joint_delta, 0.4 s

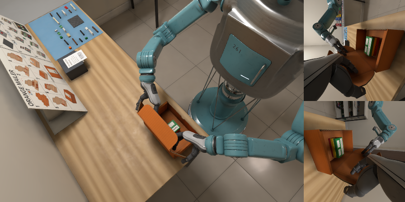R joints 48 27 -32 100 57 -62 -72, 603 -110 147, 72 5 -69, -7 100 0, 48, tips 15 14 124, 21 66 126, 4 87 125. L joints 49 27 -34 99 57 -61 -70, 603 103 147, 71 -5 -70, 6 100 -1, 50, tips 15 -9 124, 21 -66 126, 5 -83 125. Torso joints 283. Base. Camera 742 183 892, -24 -38 -89, -77 63 -6

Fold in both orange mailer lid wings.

R485450466581242424737495t500501500i500490500m500500500 L485449467579241421738494t501498500i500510500m500500500 B500500500
